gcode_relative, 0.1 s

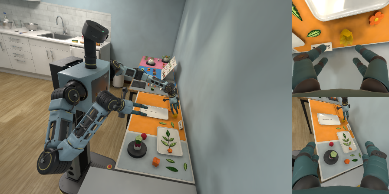R 371 -106 358, 32 74 -60, 93 -13 34, 112, tips 19 -66 131, 19 66 131, -19 66 131, -19 -66 131. L 611 419 95, 45 -3 -89, 4 100 -1, 65, tips 19 41 130, 19 -40 131, -19 -41 131, -19 41 131. Base. Camera 537 -728 827, -16 85 -51, 95 27 15

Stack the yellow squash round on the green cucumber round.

T2 G91 G1 X0.8 Y2.7 Z-4.8 A0.2 B-0.1 C0.3 S66.2
